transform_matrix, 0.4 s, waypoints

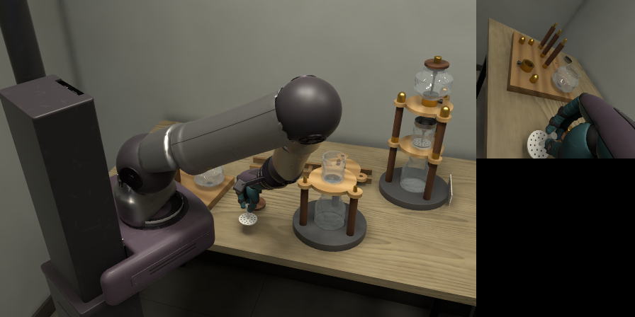R 355 41 90, 3 14 -99, 20 97 14, 4, tips 15 35 124, 23 54 125, 6 54 125, -10 41 58, -22 41 52. Base. Camera -327 -701 848, 56 64 -52, 74 -68 -3
matrix: -0.980 0.196 0.026 0.355 0.198 0.970 0.139 0.041 0.002 0.141 -0.990 0.090; gripper: 0.004; thumb: 0.015 0.035 0.124; index: 0.023 0.054 0.125; middle: 0.006 0.054 0.125; ring: -0.010 0.041 0.058; little: -0.022 0.041 0.052
base: 0.000 0.000 0.000

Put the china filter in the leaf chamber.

matrix: -0.980 0.197 0.019 0.411 0.198 0.972 0.125 -0.005 0.006 0.126 -0.992 0.230; gripper: 0.000; thumb: 0.015 0.042 0.123; index: 0.023 0.051 0.124; middle: 0.006 0.051 0.123; little: -0.021 0.041 0.052
